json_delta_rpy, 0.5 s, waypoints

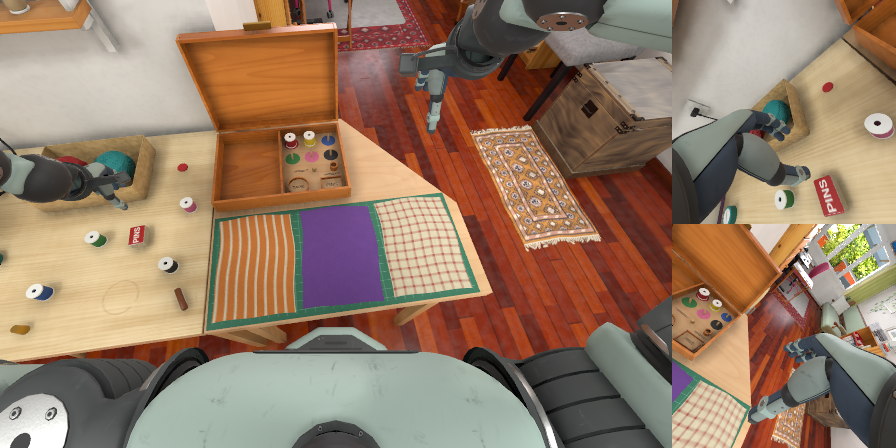R 489 -144 1067, 0 0 -100, 100 0 0, 81, tips 13 -10 103, 18 89 104, 3 90 105, -11 90 102. L 453 475 864, 0 0 -100, -87 -50 0, 50, tips 12 -8 105, 20 -70 105, 6 -70 105, -8 -34 55. Base. Head 0 62. Camera 118 1 1363, 47 0 -88, 0 -100 0

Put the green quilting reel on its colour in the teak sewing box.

{"right": {"position": {"x": -0.1, "y": -0.1, "z": 0.0}, "rotation": {"roll": 0.0, "pitch": -0.1, "yaw": 0.0}}, "left": {"position": {"x": -56.5, "y": 89.6, "z": -19.0}, "rotation": {"roll": 0.0, "pitch": 0.1, "yaw": 11.0}, "thumb": {"thumb_x": 0.1, "thumb_y": 0.2, "thumb_z": 0.0}, "index": {"index_x": 0.0, "index_y": -0.2, "index_z": 0.0}, "middle": {"middle_x": 0.3, "middle_y": 0.0, "middle_z": 0.0}, "ring": {"ring_x": 0.0, "ring_y": 0.0, "ring_z": 0.1}}, "base": {"forward": 0.1, "left": -0.1, "turn_left": 0.0}}
